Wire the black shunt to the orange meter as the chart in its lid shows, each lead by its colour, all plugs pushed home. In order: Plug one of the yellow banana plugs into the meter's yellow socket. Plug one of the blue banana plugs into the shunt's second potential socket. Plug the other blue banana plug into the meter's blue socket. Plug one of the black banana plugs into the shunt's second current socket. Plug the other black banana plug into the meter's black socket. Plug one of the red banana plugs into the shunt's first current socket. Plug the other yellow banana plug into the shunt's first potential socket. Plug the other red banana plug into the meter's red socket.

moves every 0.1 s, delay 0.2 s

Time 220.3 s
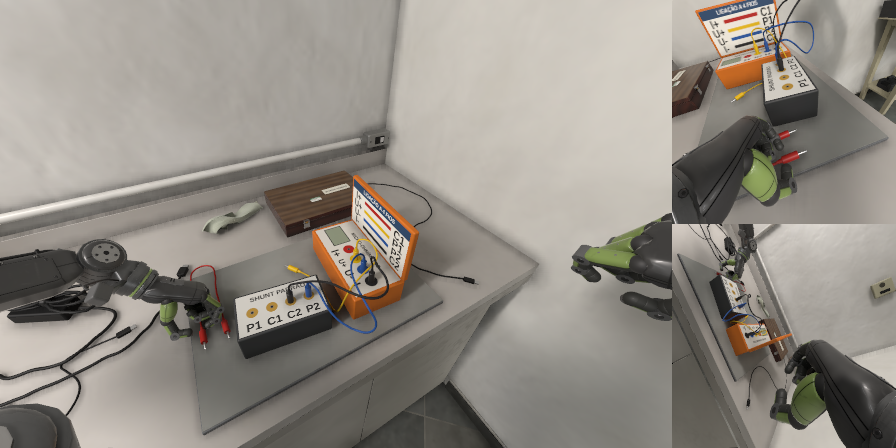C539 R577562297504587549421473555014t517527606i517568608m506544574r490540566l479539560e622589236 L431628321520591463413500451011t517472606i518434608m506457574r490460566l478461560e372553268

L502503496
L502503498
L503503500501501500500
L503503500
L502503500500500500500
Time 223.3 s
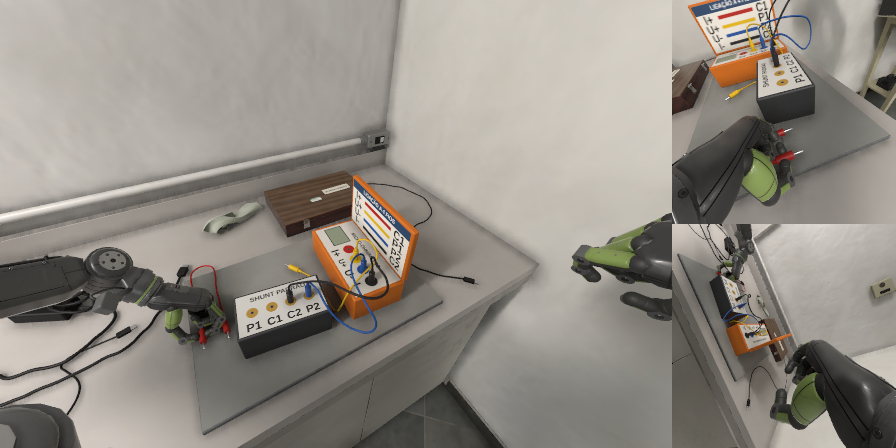C539 R577562297504587549421473555014t517527606i517568608m506544574r490540566l479539560e622589236 L432632320520591463412500452000t518465605i520443607m506457570r490460562l479461556e372554269

Lt501489495i502510494m500500497l500499498
L500491499t502482490i504516489m500500497r500499498
L500480499501501499500t503478486i504521485m500499498l500499499
L502464499507508494500t502481489i502518488m500499498l500499499
L505450499514516490500t501485492i503515491m500499498r499499498l500499498
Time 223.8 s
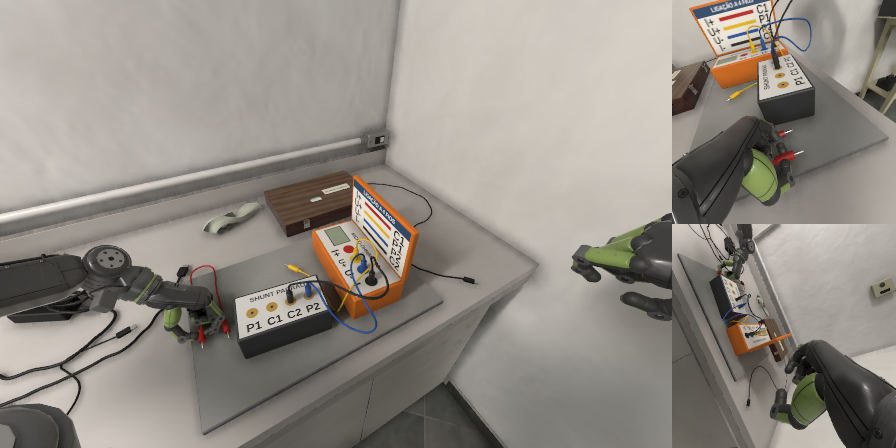C539 R577562297504587549421473555014t517527606i517568608m506544574r490540566l479539560e622589235 L432629320520591463412500452000t518465606i519443608m506457565r491460558l479460552e372553269

L510446500519520489500t501488494i502512493m500499498
L514451500522522490500t502486492i503514491l500499499
L519458501525521493500t502483491i501516489r500498499
L522464502527520495500t503481488i500518487
L523472502528518496500t503479487i504520485
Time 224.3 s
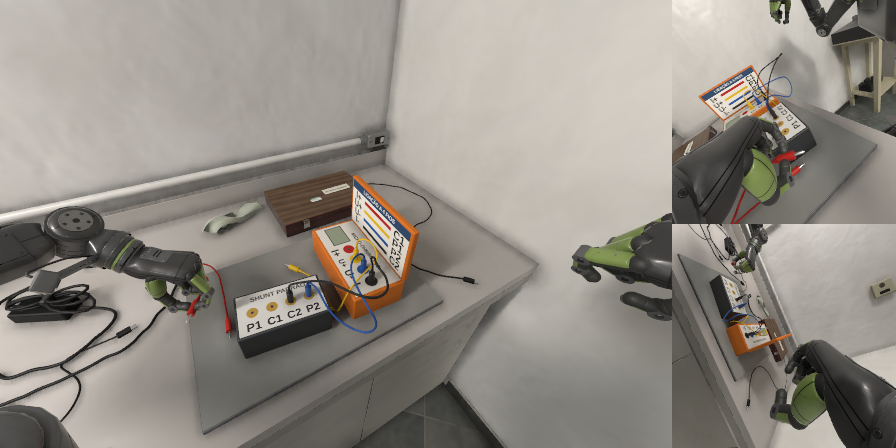C539 R577562298504587549421473555014t517527606i517568608m506544574r490540566l479539560e622589236 L437604321527595486404526487001t517465606i520444608m506455562r490459556l478459551e371552262

L524478502529516495500t504478485i505521483
L524483502530514495500
L524487501531512495500
L524492501531511494500i505521484e499508493
Re500501502 L523496501531511493500e499510493
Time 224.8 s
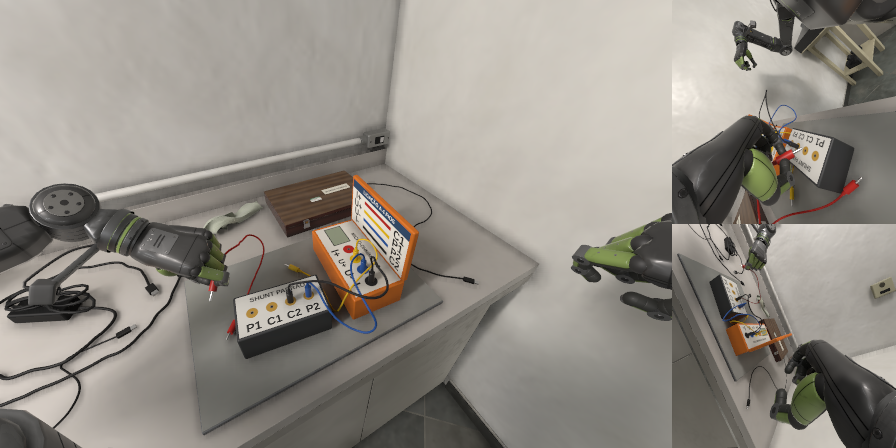C539 R577562297504587549421473555014t517527606i517568608m506544574r490540566l479539560e622589236 L450591324537588529409527533000t518464606i519444608m506455562r490457555l478458550e371554260

L521500501531510492500
L520502502531509491500
L522507503529508491500t503479487i505520485
L523510504524507492500t502484490i504517488
L518511503514505495500t501488494i503513492m500499499r500499499l500499499e502510512
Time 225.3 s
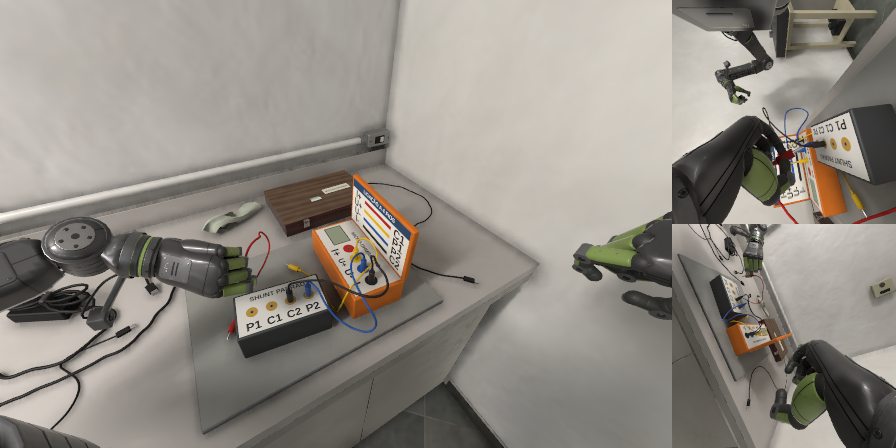C539 R577561298504587549421473555014t517527606i517568608m506544574r490540566l479539560e622589236 L463589327556553564421511560000t518464606i519444608m506455562r490457555l478458550e370558257

L510509501t500490495i502511493m500500499e502509508
L504505500t501490495l500500501
L501501499501500500500m500500501r500500501l500501501
Lm500500501
L500499498
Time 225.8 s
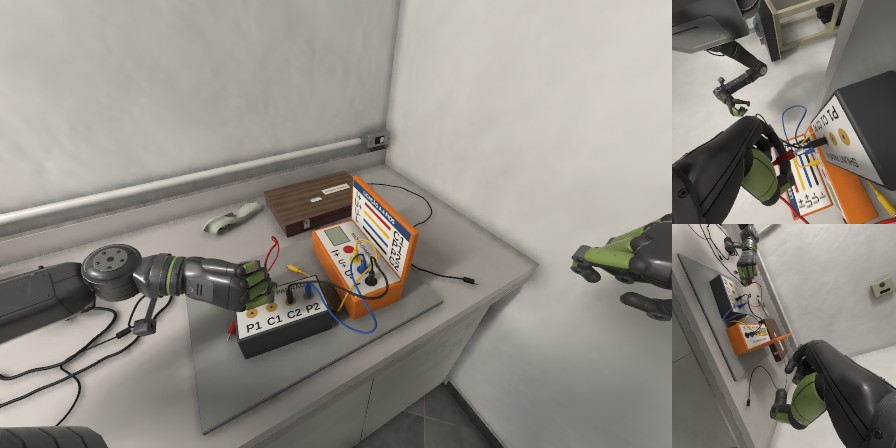C539 R577562297504587549421473555014t517527606i517568608m506544574r490540566l479539560e621590236 L470594329562538569425505565001t518465606i519444608m506455561r490456555l478458550e371563261

hold
hold
hold
hold
hold
hold
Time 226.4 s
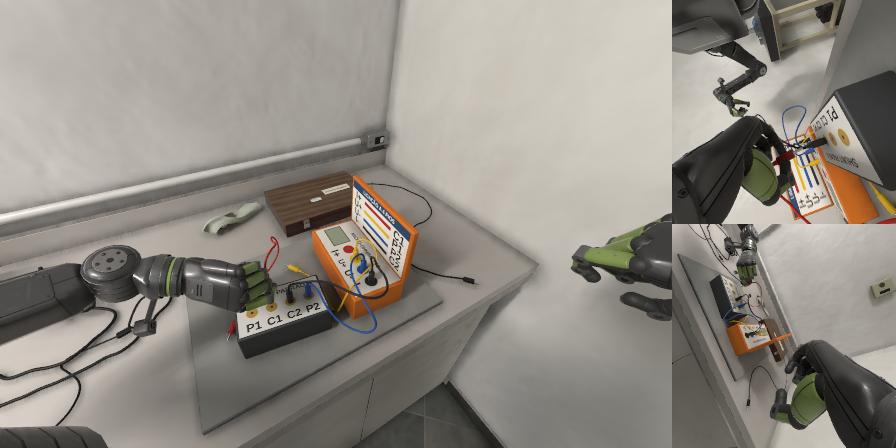C539 R577562297504587549421473555014t517527606i517568608m506544574r490540566l479539560e621590236 L470594329562537569425505565001t518465606i519444608m506455562r490456556l478458551e371563260

hold
hold
L500502499503501500500
L500506498506501499500
L500512498509502499500e500513494
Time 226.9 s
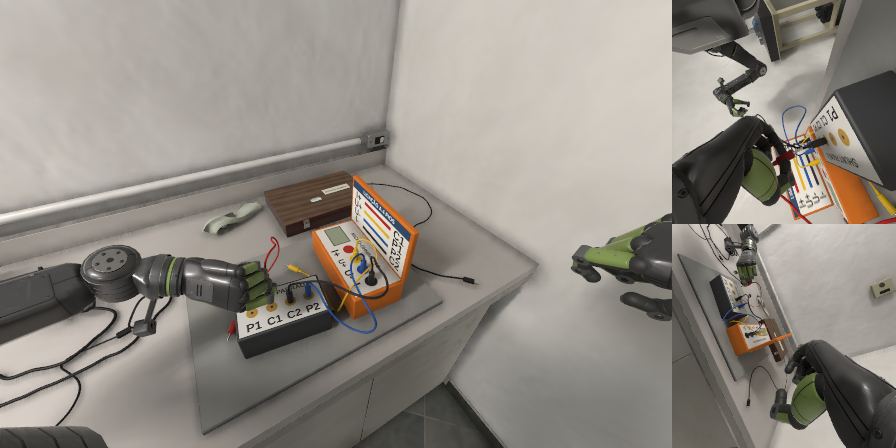C539 R577562297504587549421473555014t517527606i517568608m506544574r490540566l479539560e621590236 L470594329562537569425504566001t518465606i519444608m506455562r490456556l478458551e371563260

L500515497511502499500e502520492
L500516498509502499500e503519495
L501515498505501499500e503515497
L500512499e502512497
L500508499501500500500e502509498
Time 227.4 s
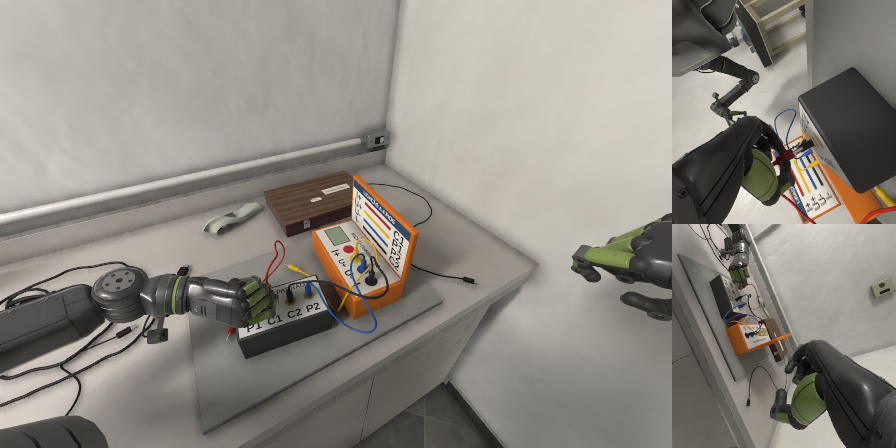C539 R577562298504587549421473555014t517527606i517568608m506544574r490540566l479539560e621589236 L470601328565524572427495568001t518465606i519444608m506455562r490456556l478458551e372570258

L500504499e501506498
L500502499e501505498
L500502499
L500501499
L499501499
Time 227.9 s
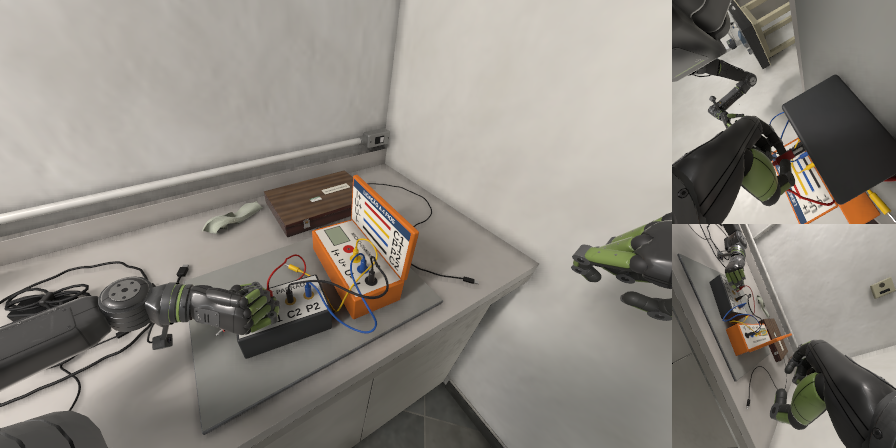C539 R577562297504587549421473555014t517527606i517568608m506544574r490540566l479539560e621589236 L470605328565523572427495568001t518465606i519444608m506455562r490456556l478458551e373575256

hold
L500500499
hold
hold
hold
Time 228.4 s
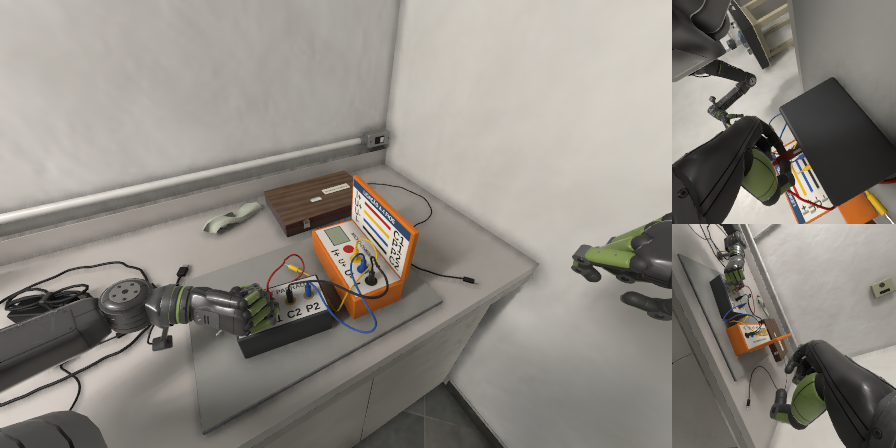C539 R577562298504587549421473555014t517527606i517568608m506544574r490540566l479539560e621589236 L470606328565523572427495568001t518465606i519444608m506455562r490456556l478458551e373576256

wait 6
Lt500490495l501500500
hold
hold
Lt500495498i501506497
Lt501500500i500501500l499500500
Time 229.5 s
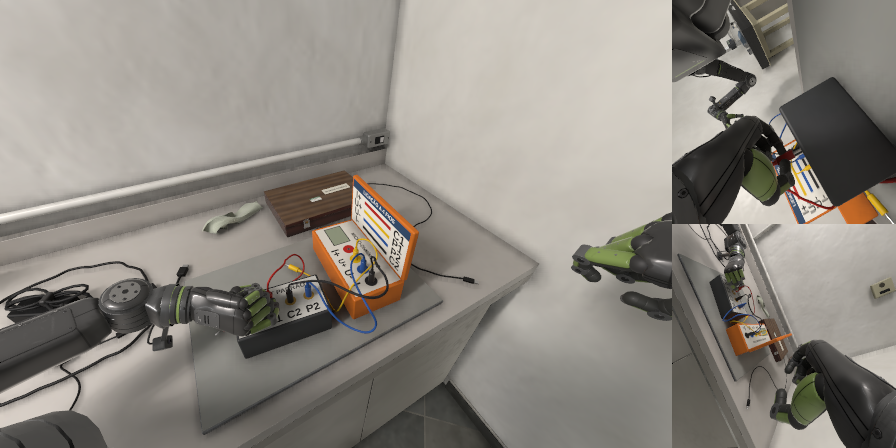C539 R577562297504587549421473555014t517527606i517568608m506544574r490540566l479539560e621589236 L470606328565523572427495568001t518465606i519444608m506455562r490456556l478458551e373576256

Lt501502500i500498500
Lt501504501i500496500
Lt499505500i499493499m500501503r500501502l501501502
Lm500502507r500502506
Lt499500499m500502507r500501504l501502506
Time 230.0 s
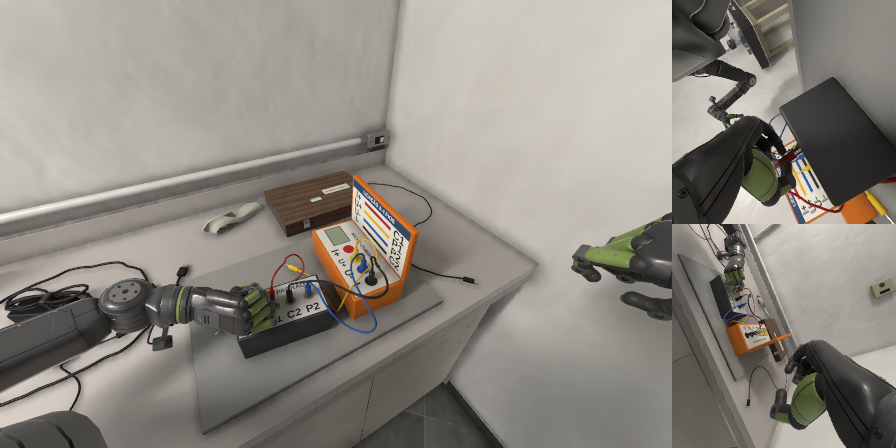C539 R577562298504587549421473555014t517527606i517568608m506544574r490540566l479539560e621589236 L470606328565523572427495568004t518467607i518442609m506455562r490456556l477458551e373576256

Li500499500m500501507r500503504l501501503
Lm500500505r500502504
Lr500501505l500500502
L500498499t500495500i500505500m500499502l500501504
hold
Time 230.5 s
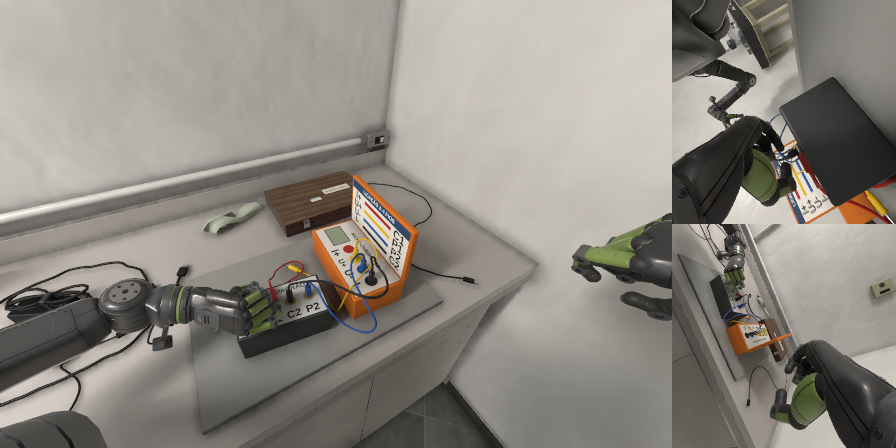C539 R577562298504587549421473555014t517527606i517568608m506544574r490540566l479539560e621589236 L470606328565523572427495568008t517470606i518436608m506457572r490460563l479460556e373576256

Li501505500m500500501
L500499500500500501500i501505500
Lt500499500i501505500
Lt500503500i500505500
Lt500504500i500505499
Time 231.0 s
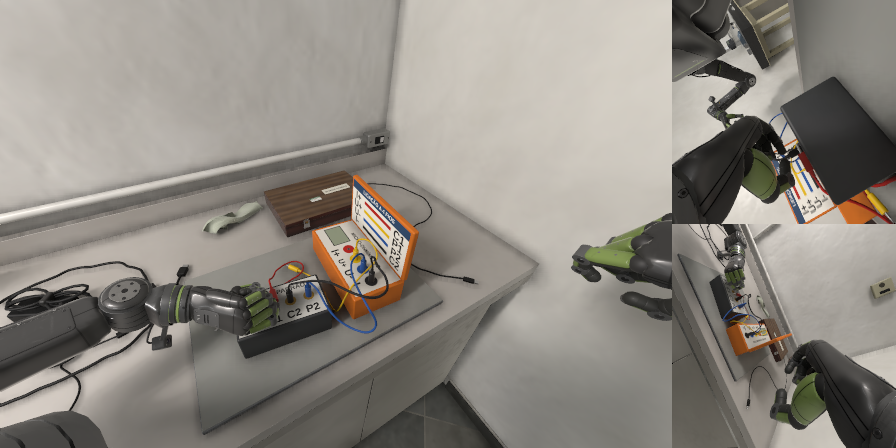C539 R577562298504587549421473555014t517527606i517568608m506544574r490540566l479539560e621589236 L470605328565523572427494568000t517465606i519443608m507457574r490460566l478461559e373575256

Lt501496498i501505497m500500499r500500499l501500499
Lt500496500i500503499m499500500r500500501l501500500
hold
Lt500497501i500500501m500500501r500500501
Lt500496500
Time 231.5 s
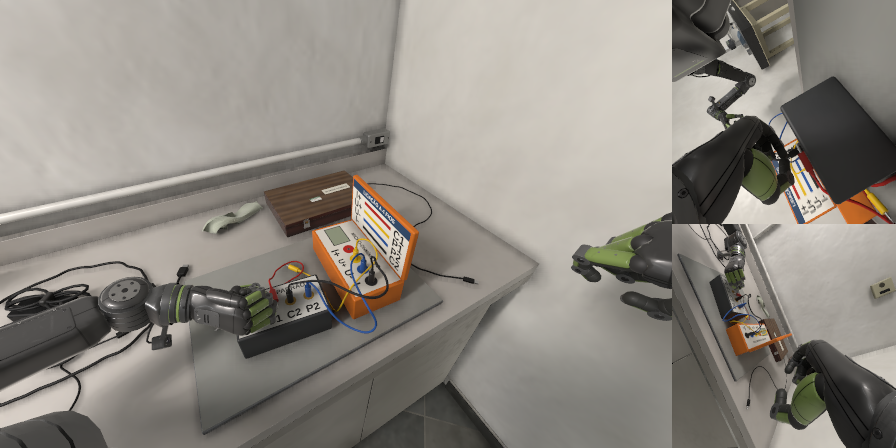C539 R577562298504587549421473555014t517527606i517568608m506544574r490540566l479539560e621589236 L470605328565523572427494568000t518463606i519449607m506457574r490460566l479461559e373575256

Lt500496500
Lt500495500
Lt500498499i500503499m500500498r500500498l500499498
Lm500500497r500500497l500500498
Lt501499498m500500497l500500497
L500500499499500500500t501498498m500500497r500500497l500500498
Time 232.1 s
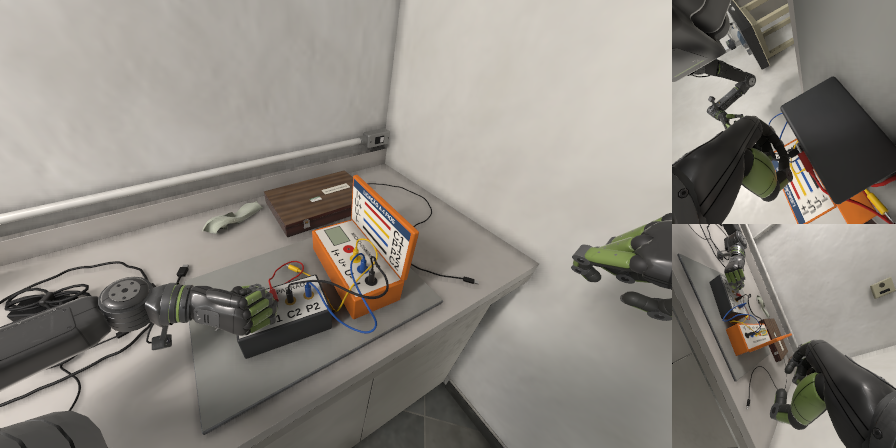C539 R577562298504587549421473555014t517527606i517568608m506544574r490540566l479539560e621589236 L470605328565523572427494568000t517460607i519448608m506457573r490460565l479461558e373575256

L500502500497500500500m500500497l500499498
L500503500496500500500r500499498e499494506
L500503500497500500500e499494505
L500502499498500500500r499499499e500497503
Le500499501
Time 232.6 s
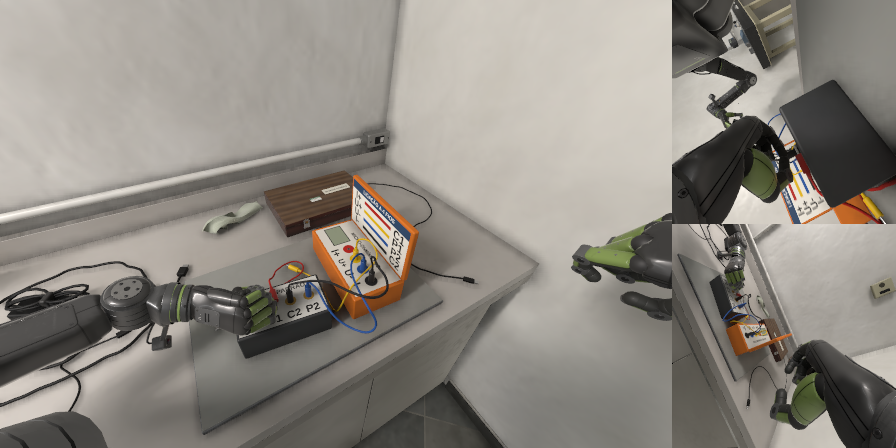C539 R577562297504587549421473555014t517527606i517568608m506544574r490540566l479539560e621589236 L470607328565526571427497568000t518460606i519449608m507457569r491459562l479460555e372574258

Lt500498499
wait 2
L498493496
L496486492497498500500i500501499e500504484
L496482493487491499500t500500499i500499499m500500501r500500501l500500501
L496482498478484499500t500503500i500494500m500500502r500501503l501501502
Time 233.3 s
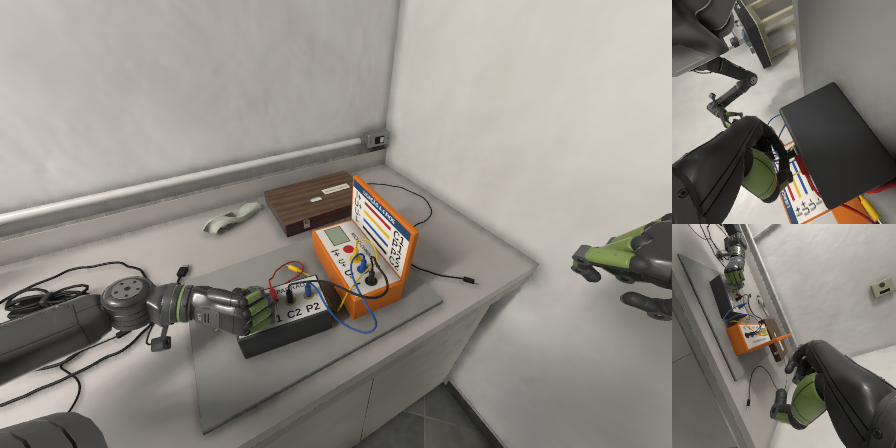C539 R577562297504587549421473555014t517527606i517568608m506544574r490540566l479539560e621589236 L469606328565527571427498568000t517461606i519449608m507457569r490459561l478460555e372573257

L498486503474482500500t500505500i499492500m500499504r500502504l501501504
L500490506472482501500t500506501i499492501
L501494507473484502500t500505500i499494500m500500502r500500502l500500502
L502495508474485503500t500503500m500500502
Re500501500 L502496508474485503500t500503500i499496500e503477525
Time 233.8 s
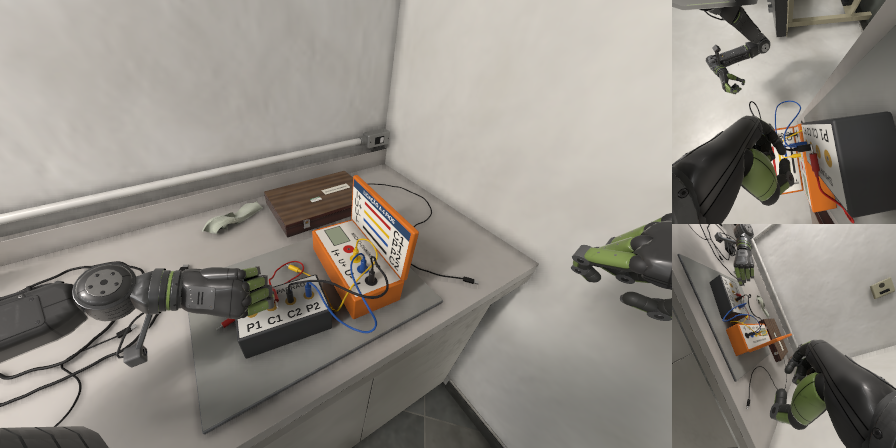C539 R577562298504587549421473555014t517527606i517568608m506544574r490540566l479539560e621589236 L467600328546556569412520543001t517465606i518441608m507456572r490461565l479461559e371563256

L502497507473486504500e506485526
L502498507471487504500t500503500i499497500
L501499509470486504500i500498500
L500500509469487505500t500503500i500498500
L500501509469488504500t500502500
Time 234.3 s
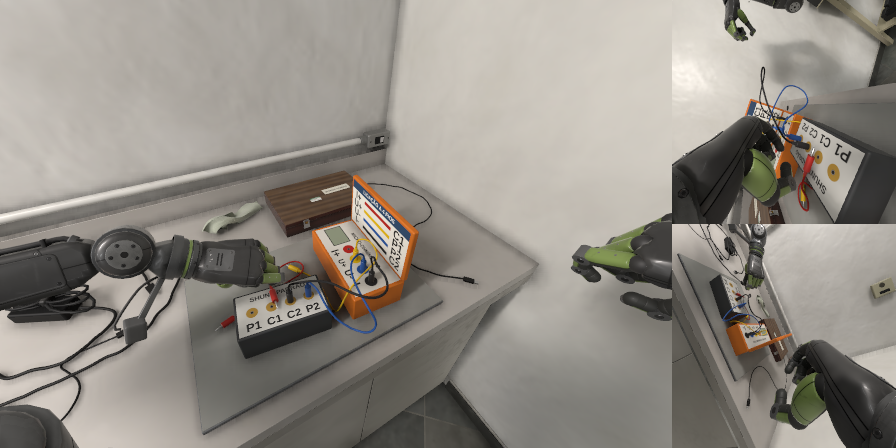C539 R577562297504587549421473555014t517527606i517568608m506544574r490540566l479539560e621589236 L467600331527585545404525510008t517469606i518436608m507456574r490460566l479461559e372554270

L501502509469488503500
L501504508469488503500
L500508509470489502500
L500513509472490502500i500501500
L501514506480493501500
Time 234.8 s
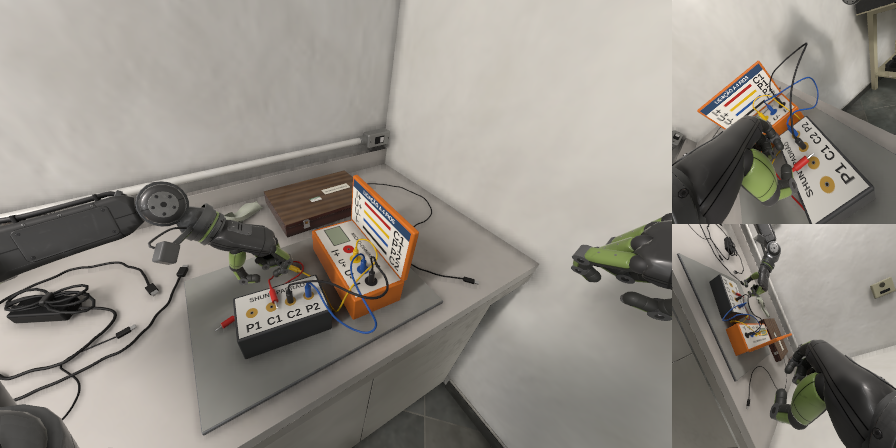C539 R577562297504587549421473555014t517527606i517568608m506544574r490540566l479539560e621589236 L467602334516599493404513475012t517472606i518434608m507456574r490460566l479461559e379557287

L501512503
L500508500
hold
hold
L500499499500500500500
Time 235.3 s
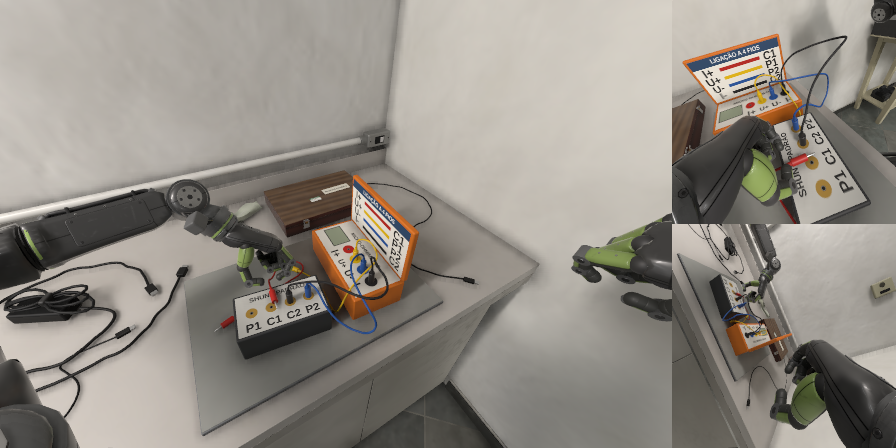C539 R576562297504587549421473555014t517527606i517568608m506544574r490540566l479539560e621589235 L467608336517591461408500461012t517472606i518435608m507456574r490460566l479461559e383561294

hold
hold
hold
hold
L500499497
L501501496
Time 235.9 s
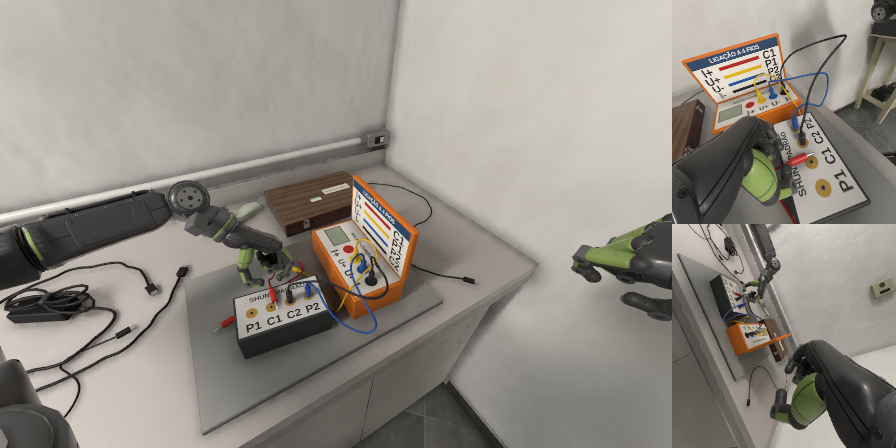C539 R577562297504587549421473555014t517527606i517568608m506544574r490540566l479539560e621589236 L467608336517591461408500461012t517472606i518435608m507456574r490460566l479461559e383561294

L501502495
L500502494
L500502494
L500502494500501500500
L500502494
